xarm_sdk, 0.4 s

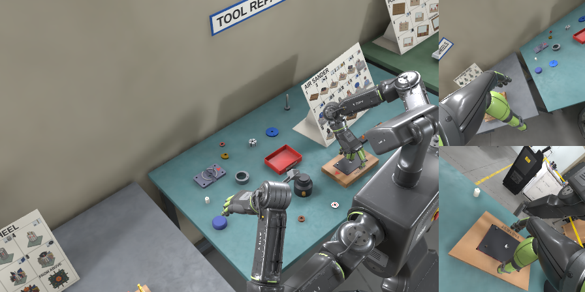R 349 -327 913, -3 2 -100, -99 13 3, 92, tips 15 -7 124, 24 100 126, 6 101 125, -10 41 62, -22 40 57. L 291 341 1248, 0 0 -100, -100 0 0, 96, tips 15 12 123, 21 -106 124, 4 -106 125, -13 -107 122, -28 -104 102. Base. Camera -247 878 2266, 55 -47 -69, -72 -69 -10
right.set_servo_cartesian([349.0, -327.4, 912.7, 178.2, 0.8, -97.8])
right.set_gripper_position(816)
right.move_thumb(15.2, -6.7, 124.3)
right.move_index(24.1, 100.4, 125.7)
right.move_middle(6.1, 100.6, 124.9)
right.move_ring(-9.7, 41.0, 62.3)
right.move_little(-21.9, 39.9, 56.9)
left.set_servo_cartesian([290.9, 340.9, 1248.1, 179.8, -0.1, -90.0])
left.set_gripper_position(850)
left.move_thumb(15.0, 12.0, 123.1)
left.move_index(21.1, -105.7, 124.2)
left.move_middle(4.0, -106.2, 125.3)
left.move_ring(-12.6, -106.9, 121.5)
left.move_little(-28.2, -104.4, 102.2)
base.move(0.0, 0.0, 0.0)

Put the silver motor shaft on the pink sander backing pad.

right.set_servo_cartesian([386.2, -319.1, 960.7, 178.7, 0.7, -83.1])
right.set_gripper_position(818)
right.move_thumb(15.0, -6.3, 124.4)
right.move_index(24.0, 100.4, 125.7)
right.move_middle(6.0, 101.4, 125.6)
right.move_ring(-9.7, 40.9, 65.6)
right.move_little(-20.8, 39.4, 59.4)
left.set_servo_cartesian([290.7, 340.8, 1248.2, 179.9, 0.0, -90.0])
